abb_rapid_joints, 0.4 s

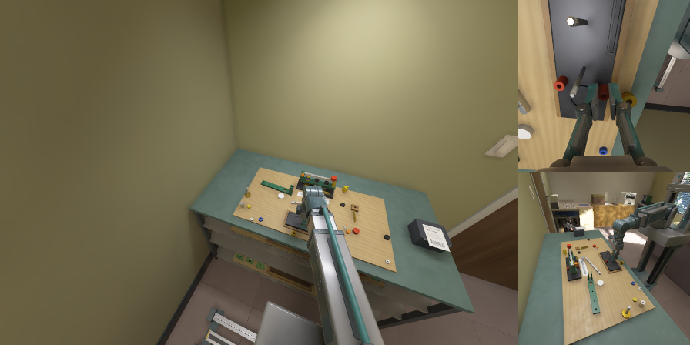R joints -19 85 54 3 0 -85 98, 537 163 63, 0 0 -100, -98 -18 0, 14. Torso joints 629. Base. Camera 32 201 844, 68 27 -69, 37 -93 0
MoveAbsJ [-18.6,84.6,54.0,2.6,-0.1,-84.9,98.3], vmax, fine, tool0;
g_MoveTo 13.6;
Set_torso [629.0];
Set_base [0.0,0.0,0.0];

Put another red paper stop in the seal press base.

MoveAbsJ [-18.6,83.2,54.6,3.4,0.0,-83.4,98.3], vmax, fine, tool0;
g_MoveTo 0.0;
Set_base [0.0,-0.2,0.0];
